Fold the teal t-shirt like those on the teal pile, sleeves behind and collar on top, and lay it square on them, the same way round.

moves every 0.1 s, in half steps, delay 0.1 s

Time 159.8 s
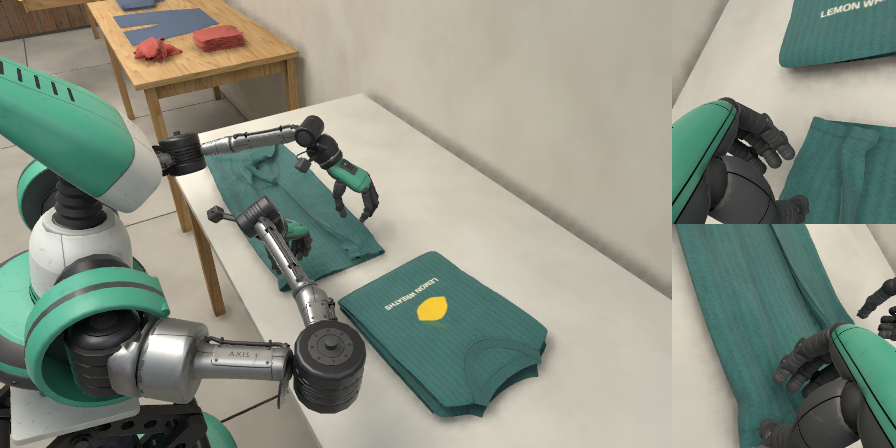C537 R465682462500600500530500595032t515523624i521570626m504570625r487571622l472572610e494641361 L506677497499600500404499529033t515477624i521430625m504430625r488429622l472427609e404649523

R484498520 B502488500
R486500519 B502489500
R487500516 B502490500
R487500514 B502490500
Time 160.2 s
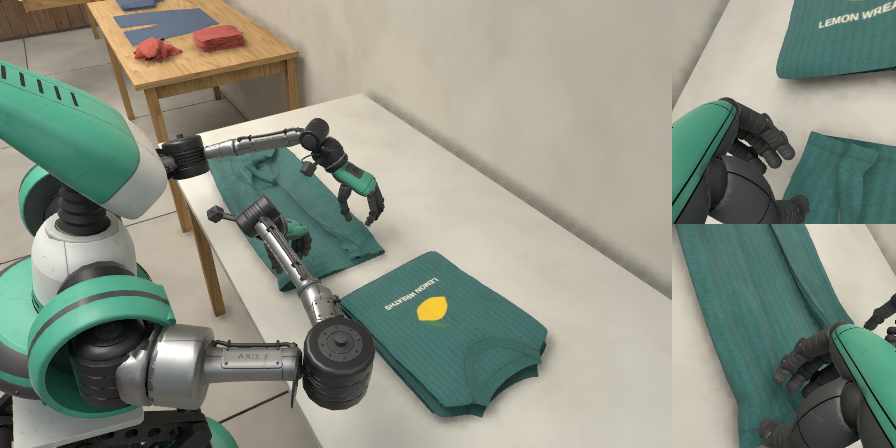C537 R465682462500600500530500595032t515523624i521570626m504570625r487571622l472572610e497642363 L509677493499600500404499530033t515477624i521430625m504430625r488429622l472427609e407649520

R487500514 B502491500
R490500513 B502492500
R490498513 B501493500
R491498510 B501493500
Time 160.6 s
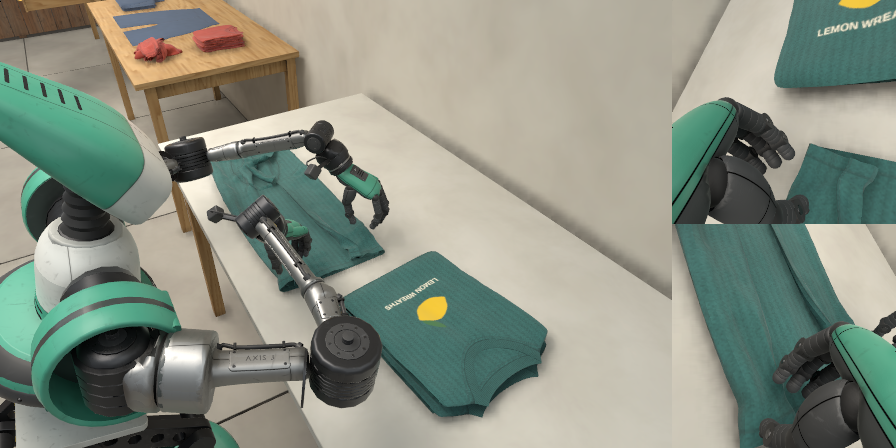C537 R465682462500600500530500595032t515523624i521570626m504570625r487571622l472572610e498642364 L511677490499600500404499530033t515477624i521430625m504430625r488429622l472427609e409649517

R492498508 B501494500
R492500508 B501495500
R494500507 B501496500
R496500506 B501497500
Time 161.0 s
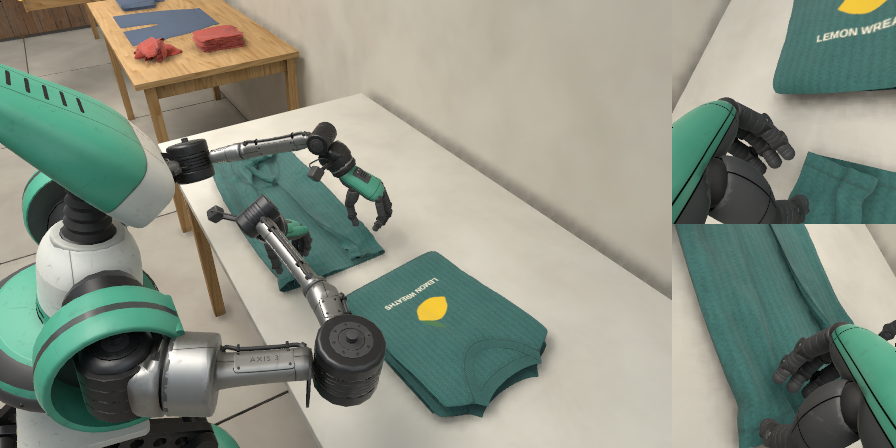C537 R465682462500600500530500595032t515523624i521570626m504570625r487571622l472572610e499642364 L512677488499600500404499530033t515477624i521430625m504430625r488429622l472427609e411649515

R497498503 B500498500
B500498500
hold
R498498501
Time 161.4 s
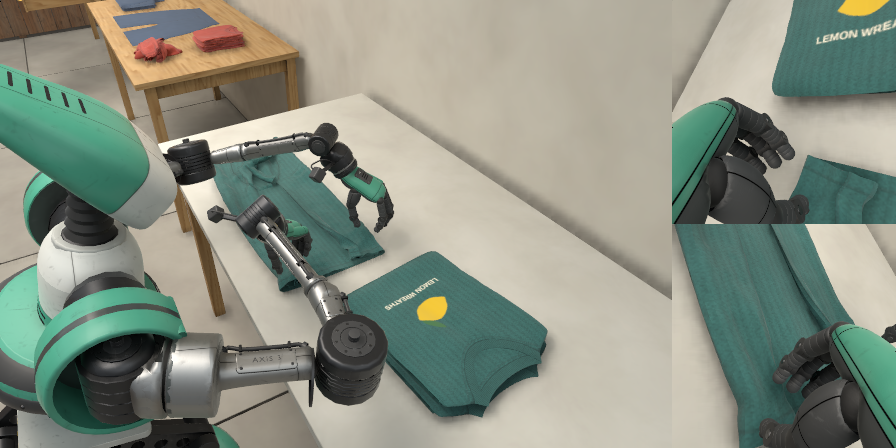C537 R465682462500600500530500595032t515523624i521570626m504570625r487571622l472572610e500642364 L513677488499600500404500530033t515477624i521430625m504430625r488429622l472427609e411649515

hold
hold
hold
hold
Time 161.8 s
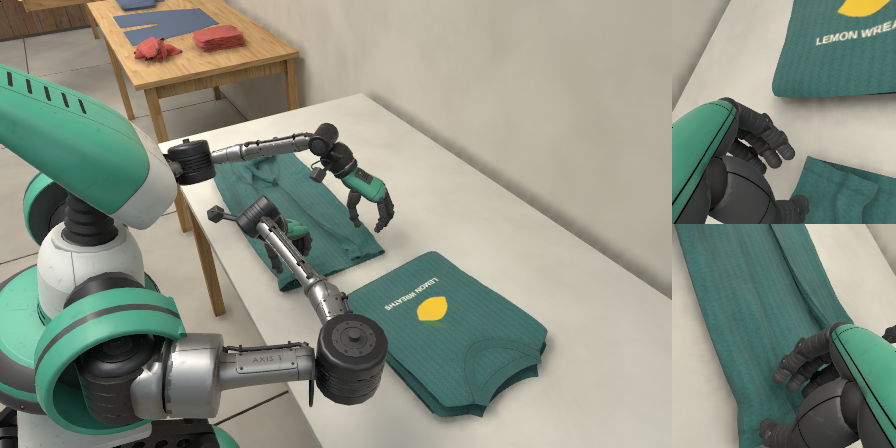C537 R465682462500600500530500595032t515523624i521570626m504570625r487571622l472572610e500642364 L513677488499600500404500530033t515477624i521430625m504430625r488429622l472427609e411649515

R500506500 L500510500
R500514500 L500520500
R500524500 L498534501
R502528499 L497538499
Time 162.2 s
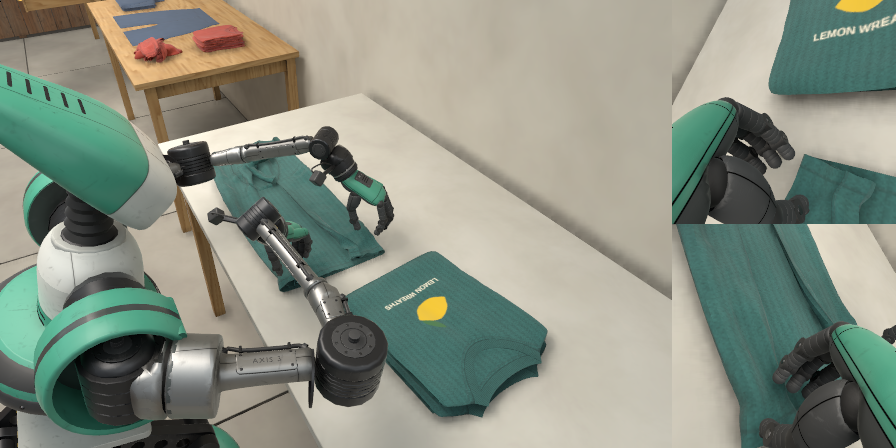C537 R465684462500600500530500595032t515523624i521570626m504570625r487571622l472572610e500643364 L513681488499600500404499529033t515477624i521430625m504430625r488429622l472427609e410651514

R502530499500498500500 L497542499
R502528499 L499540498
R503524501 L500536500
R502520499 L499528498
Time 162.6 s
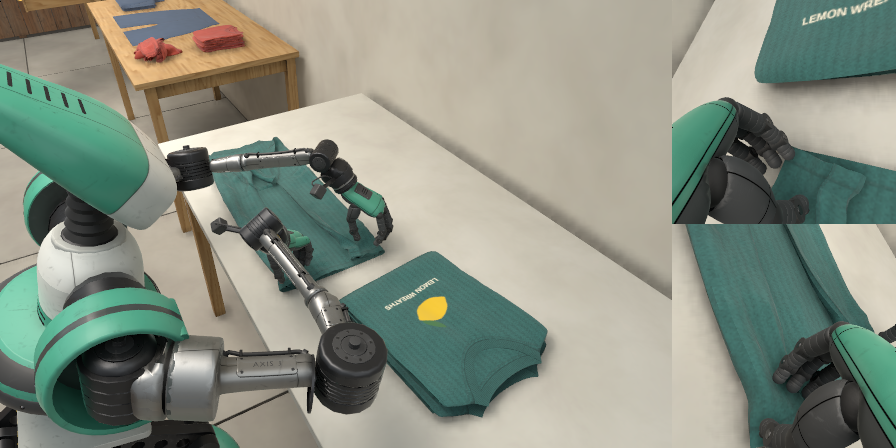C537 R465690462500600500529500596032t515523624i521570626m504570625r487571622l472572610e499646363 L513689488499600500404499529033t515477624i521430625m504430625r488429622l472427609e409654514

R500512500 L499516498501500497500
hold
hold
Rm500501500
